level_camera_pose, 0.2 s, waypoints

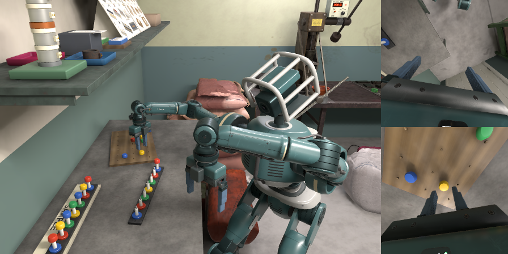R -256 685 1347, 1 100 1, 61 -1 79, 37. L 40 520 691, 0 100 0, 70 0 -72, 110. Base. Camera 752, 0 40 92, 100 0 0
R436671587501600501561499579037 L510630423500600500570500428110 B500500500

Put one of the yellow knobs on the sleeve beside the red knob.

R436672587500600501561499579037
